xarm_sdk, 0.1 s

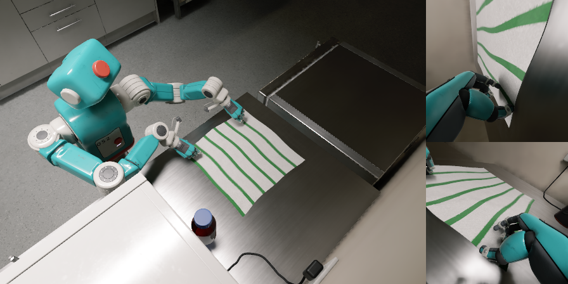R 272 212 910, -5 50 -86, 99 14 2, 20, tips 10 10 82, 10 51 82, 4 29 49, -7 26 44, -14 26 40. L 276 423 909, 9 49 -87, -99 14 -2, 20, tips 9 -10 82, 10 -52 83, 4 -29 49, -7 -26 44, -14 -26 39. Camera 735 -118 1798, -42 37 -83, 67 74 -1
right.set_servo_cartesian([272.2, 211.5, 909.8, 178.4, -30.2, 98.8])
right.set_gripper_position(263)
right.move_thumb(10.5, 10.5, 82.0)
right.move_index(10.2, 51.2, 82.4)
right.move_middle(4.2, 28.7, 49.5)
right.move_ring(-6.6, 26.3, 44.0)
right.move_little(-14.1, 25.7, 39.7)
left.set_servo_cartesian([276.4, 422.7, 909.4, -178.7, 30.0, -97.6])
left.set_gripper_position(266)
left.move_thumb(9.1, -10.4, 82.2)
left.move_index(9.7, -51.6, 83.1)
left.move_middle(4.1, -28.7, 49.5)
left.move_ring(-6.6, -26.5, 43.7)
left.move_little(-13.7, -25.7, 39.0)

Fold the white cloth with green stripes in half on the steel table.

right.set_servo_cartesian([272.3, 210.9, 906.9, 178.5, -30.1, 98.7])
right.set_gripper_position(259)
right.move_thumb(10.0, 10.8, 82.0)
right.move_index(10.1, 50.8, 82.6)
right.move_middle(4.2, 28.8, 49.5)
right.move_little(-13.9, 25.7, 39.9)
left.set_servo_cartesian([275.5, 422.0, 907.1, -178.7, 30.0, -97.6])
left.set_gripper_position(269)
left.move_thumb(9.5, -9.9, 81.9)
left.move_index(9.6, -52.0, 82.7)
left.move_middle(4.1, -28.8, 49.6)
left.move_ring(-6.6, -26.5, 43.9)
left.move_little(-14.3, -25.7, 38.7)
